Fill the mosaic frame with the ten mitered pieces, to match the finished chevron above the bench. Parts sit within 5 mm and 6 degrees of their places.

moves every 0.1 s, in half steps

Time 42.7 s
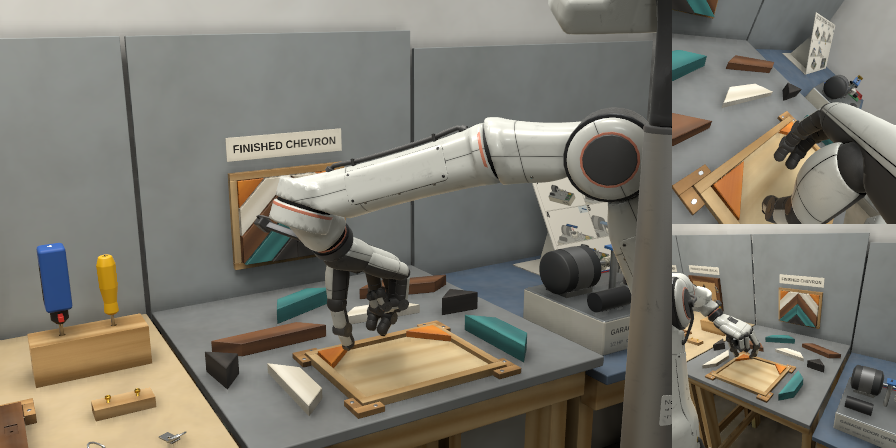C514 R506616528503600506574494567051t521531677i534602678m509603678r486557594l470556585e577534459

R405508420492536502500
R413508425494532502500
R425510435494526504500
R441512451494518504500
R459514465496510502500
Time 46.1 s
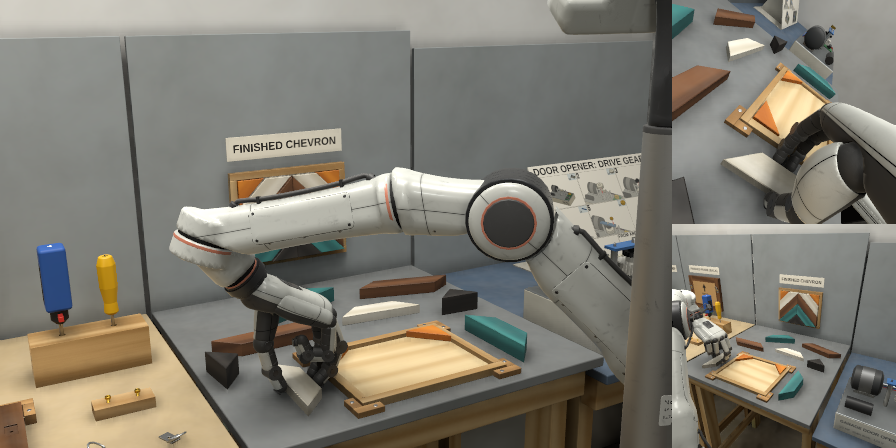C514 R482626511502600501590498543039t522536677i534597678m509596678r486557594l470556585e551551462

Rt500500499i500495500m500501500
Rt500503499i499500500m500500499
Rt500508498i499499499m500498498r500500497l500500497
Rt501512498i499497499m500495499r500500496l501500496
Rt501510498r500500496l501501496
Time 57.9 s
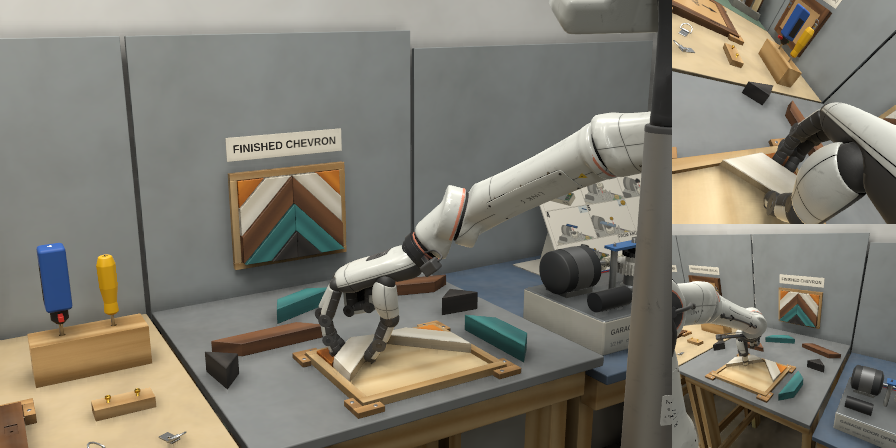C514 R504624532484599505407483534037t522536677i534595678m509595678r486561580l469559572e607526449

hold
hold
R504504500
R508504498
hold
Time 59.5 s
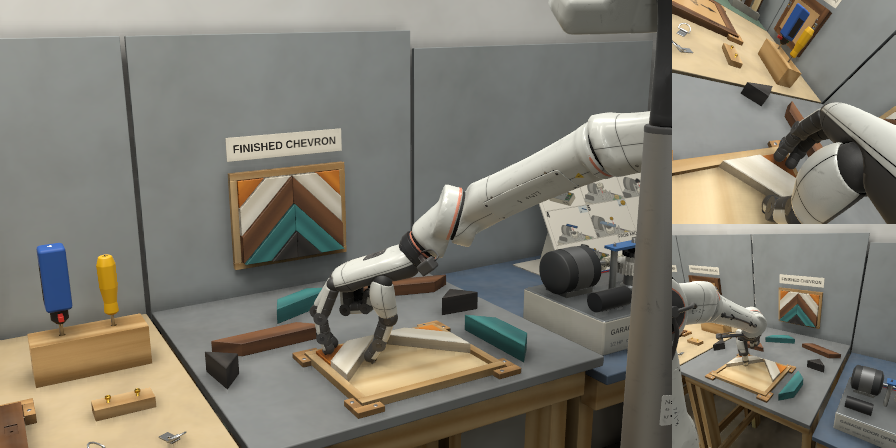C514 R503623533484599505407484534052t522531677i534603678m509604678r486558584l469556576e606526450

R496464504498504500500i500501500m499500500r500500506l500499504
R480464516496516498500i500499500m500498500r500500504l501500503
R464472527496526496500r500500503l501500502
R456480531496530494500r500500503l501500502
R454486531496532494500r500500503l500500503
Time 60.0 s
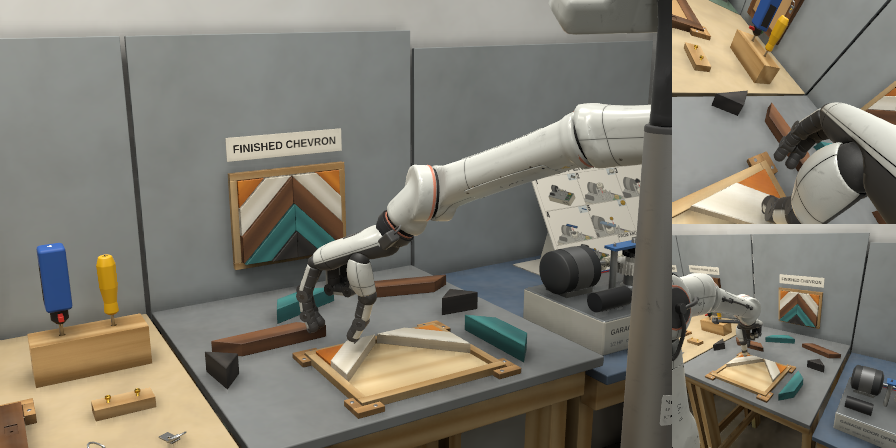C514 R495616539489599503415489552051t522530677i534603678m509603678r486558591l470556581e603527452

R452490531496534496500r500500503
R452492531498534496500l500500503
R451496533498534496500
R451500533498536496500
R447504535500536494500
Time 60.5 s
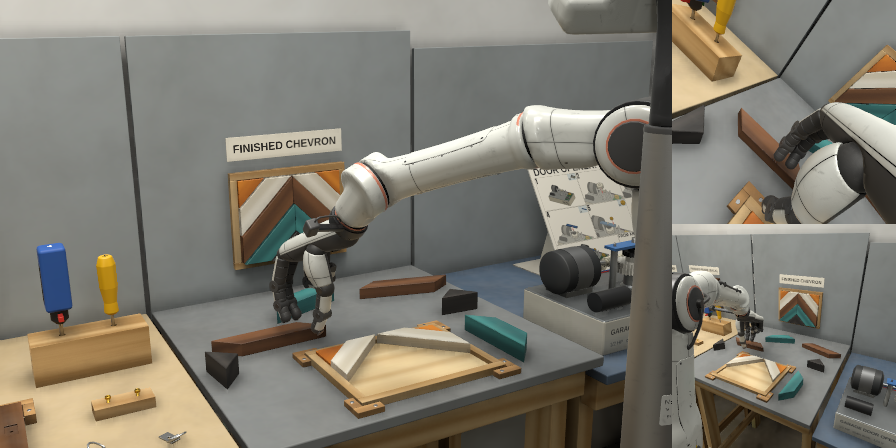C514 R482615548495600501437496578051t522530677i534603678m509603678r486558594l469555585e591530461

R445508539500534494500
R449512537500530496500
R458512529502520498500
R472508518502510498500
R488504506502504500500
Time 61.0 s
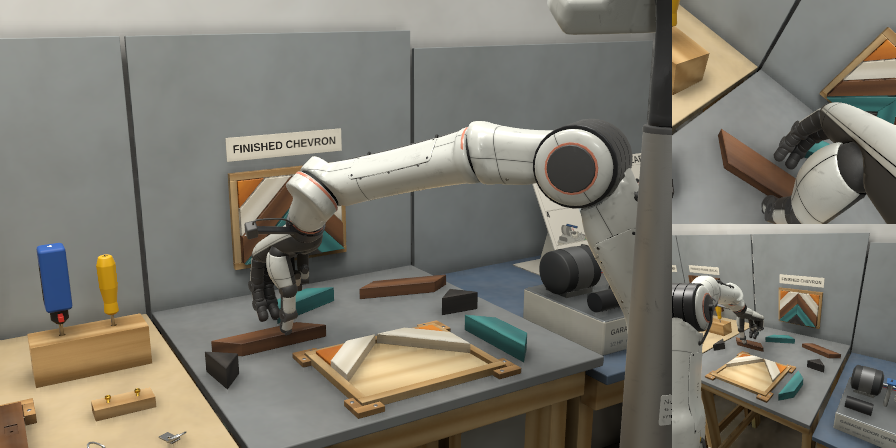C514 R471618556499600500454499589051t522530677i534603678m509603678r486558594l469555585e575537470

hold
hold
hold
R494502502
R486506504
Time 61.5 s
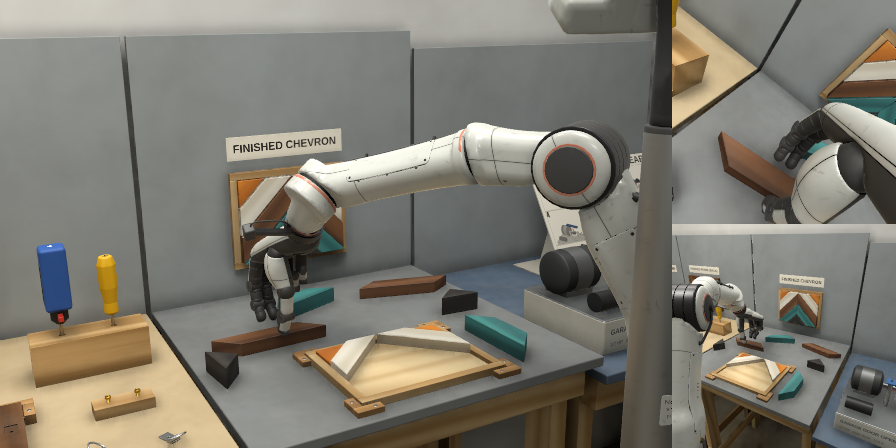C514 R469619556498600501454498589051t522530677i534603678m509603678r486558594l469555585e574537470

R486510504500502500500
R490512504
R496518500502500500500
R500520498
R502516498
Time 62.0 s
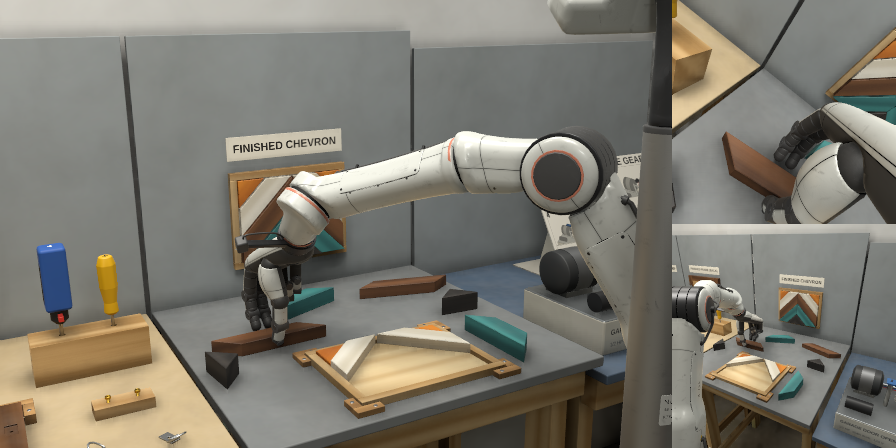C514 R467624557499600502454498589051t522530677i534603678m509603678r486558594l469555585e571539471

R502512500
R502506500
hold
R502498498
hold
Rt499503500i500497500m500496500
Rt499505500i500494500m500494500
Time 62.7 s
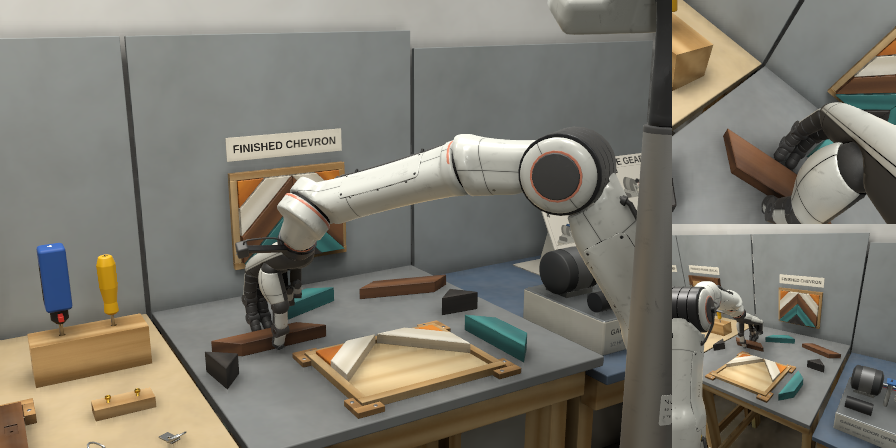C514 R467626557499600502454498589050t522531677i534602678m509602678r486558594l469555585e571539472

Rt500505500m500494500
Rt500505500i500494500m500494500
Rt500505500i500494500m500494500
Rt500501500i500499500m500499500
Rt500505499i499499499m500498499r500500499l501500499
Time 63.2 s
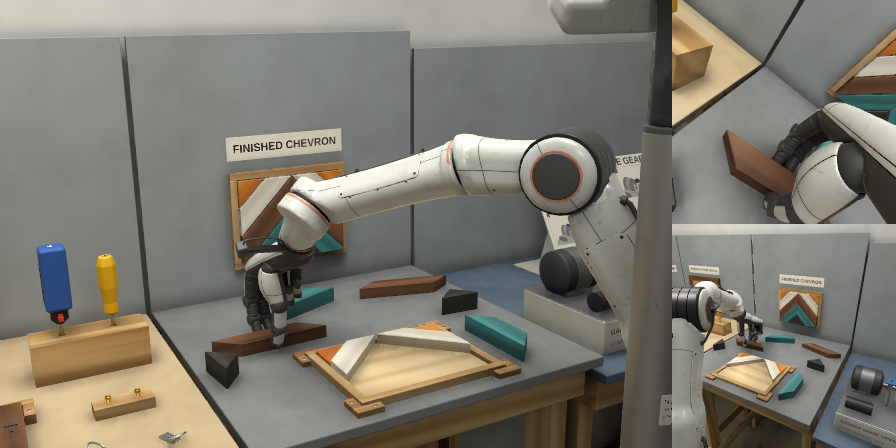C514 R467625557499600502454498589039t521535677i534595679m509595679r486558594l469555585e571539472

Rt501509498i499497499m500497498r500500496l501500496
R502494498t501511498i499495499m500495498
R502480498t501510498r500500496l501501496
R504462498t501511498i500494499m499494498r500500496l501501496
R514444496500504500500r500500496
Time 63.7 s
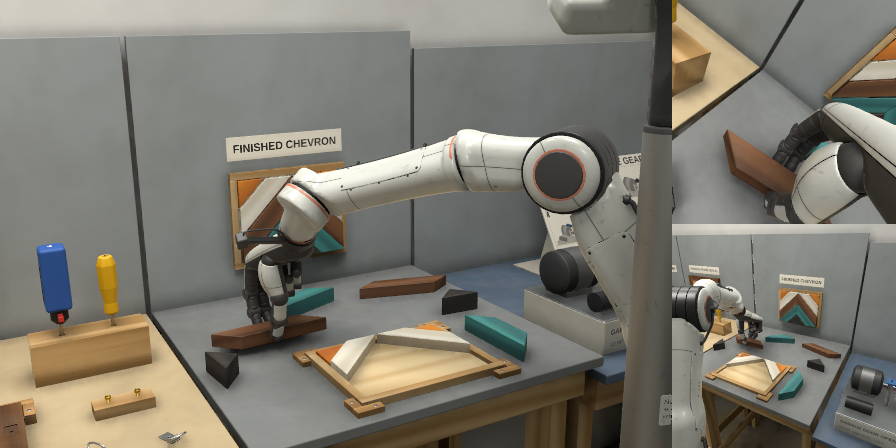C514 R468621557499600502455498589037t521536677i534595678m509595678r486557587l470557579e572539471

R532434491500510500500r499501496l500501497
R564448481502520502500r499501496l500501497
R596470470502530500500
R611486466502534500500r500501496l500501497
R613490464504536500500
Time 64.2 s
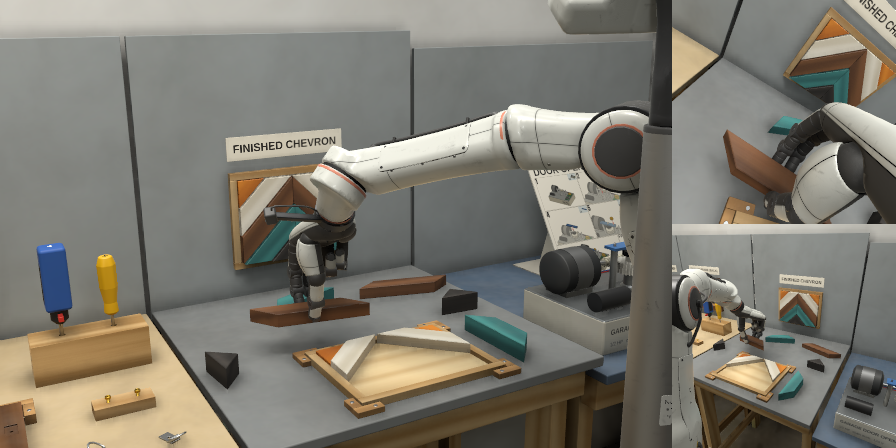C514 R489611551497600504478495597037t521536677i534595678m509595678r486558582l469558574e586531461

R617494464504536498500
R617496464502536498500r500502498l500501498
R617502466500536498500
R615504466502536498500
R613506466502536500500
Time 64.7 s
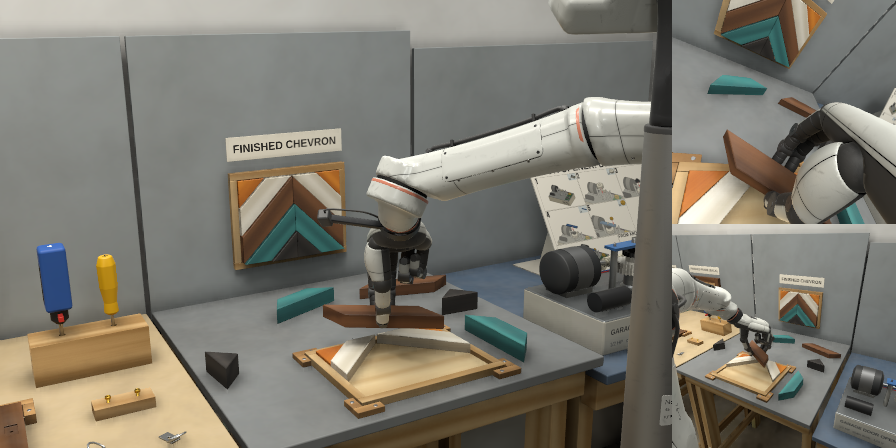C514 R521611541497600508512492599037t521536677i534595678m509595678r486560579l469559572e606526448

R609506466502534500500
R596508470500530498500
R574512477500524498500
R548522487500516496500
R524526494498508496500
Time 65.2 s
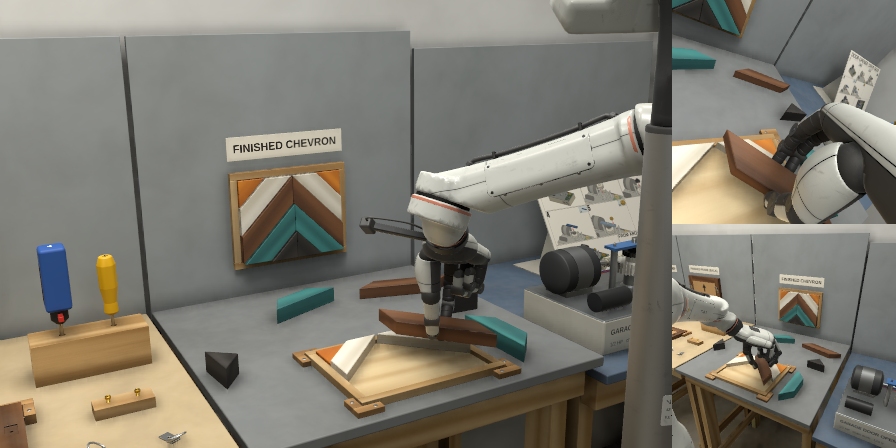C514 R541615535498599510533491594037t521536677i534595678m509595678r486560579l469559572e618526440

R508518498
hold
R502500500
hold
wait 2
R500506498
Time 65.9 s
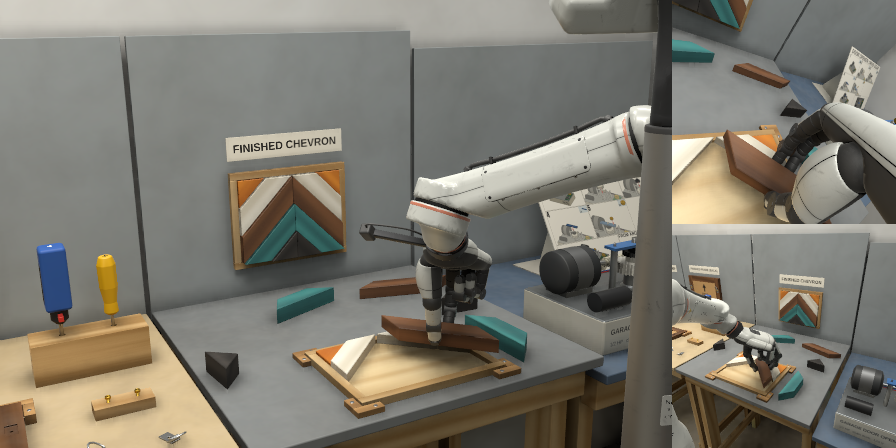C514 R541617535499600509534491594037t521536677i534595678m509595678r486560579l469559572e617526440

R496514498502502502500
R492512502
R490506508
R492502508
R498504504
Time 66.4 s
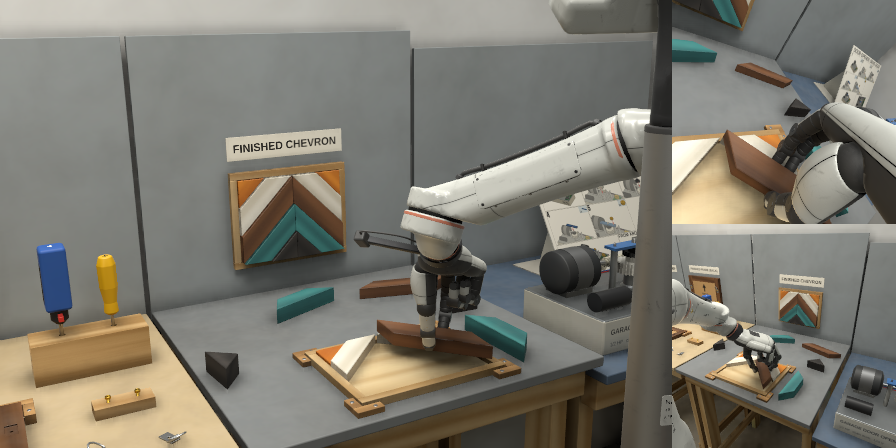C514 R539620536499599510535491593037t521536677i534595678m509595678r486560579l469559572e614526442

R500506500
R502508500
R502508500t500511498m500495499r499501500
R502508500
hold
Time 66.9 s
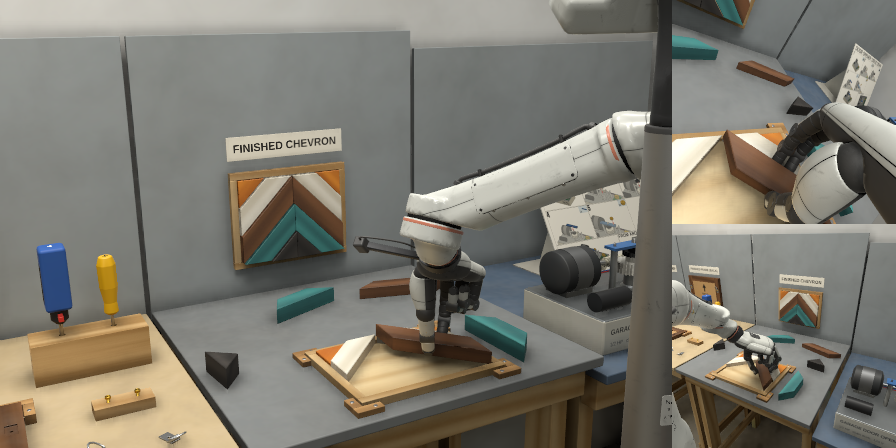C514 R539622537499599510535491593037t521536677i534595678m509595678r486561579l469559572e613526443

hold
R502500502t500508498i499496499m500496499
R504500504t500503500i500499500m500499500
R504500506t500499500i500501500m500501500
R504498506t500499500i500502500m500502500
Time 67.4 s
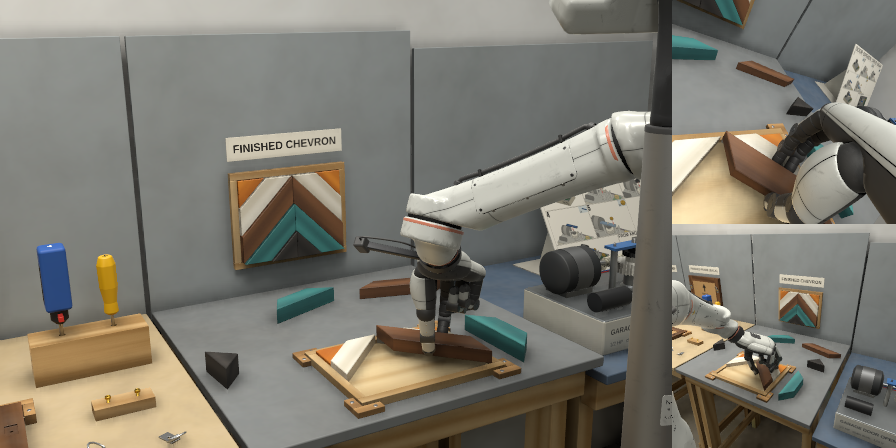C514 R539622537499599510534491593040t521534677i534595678m509595678r485561580l469559572e613526443

R504498506t500499500i500502500m500503500
Rt500498500i500503500m500503500
R502496500t500495500i500506500m500506500r500499502l500499502
R502492496t501495499r500500505l501496504
R500478498t501498500r500498505l500499506
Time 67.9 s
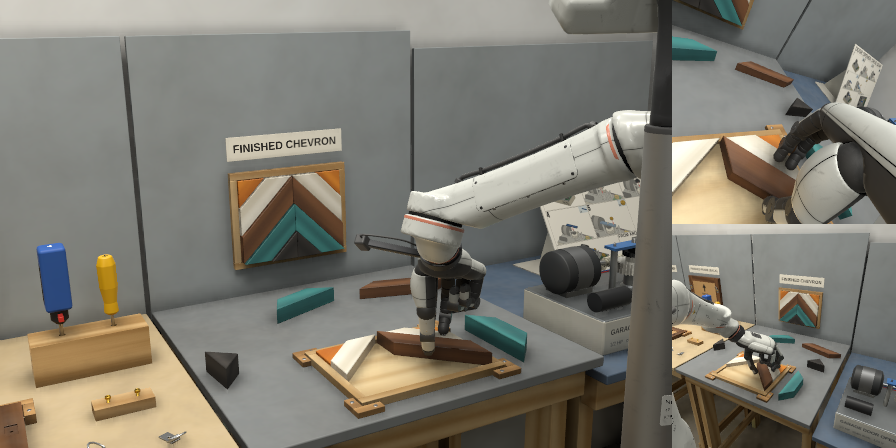C514 R539621537499599510535491593051t521529677i534602678m509602678r486560583l469557575e613526443

R500466506500498500500r500497509l501499504
R503464532498494500500t500501500r500498507l501499508
R505470560498490500500r500501505
R503480590498484498500r500500503l501499505
R502488608498480498500r500499502
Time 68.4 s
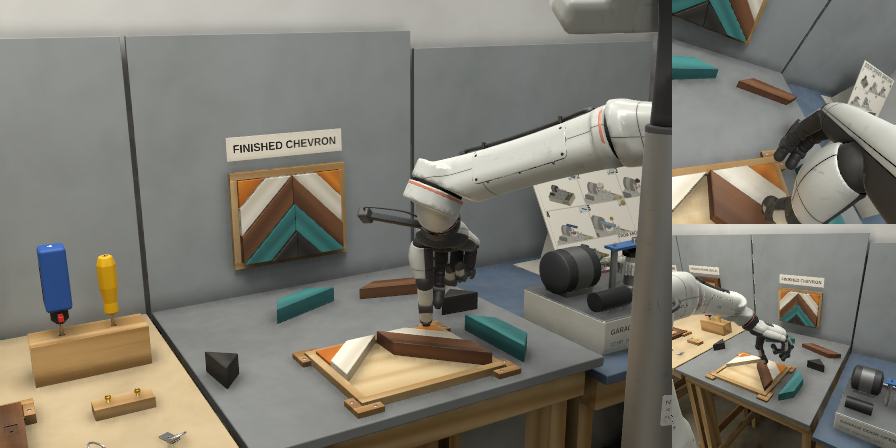C514 R539613553499600508525493597051t522530677i534602678m509602678r486558592l470555584e610526445

R504494618498480498500r500499502
R504494624500480498500
R504496624500478500500r500500501
R504498624500478500500
R504502624502480500500
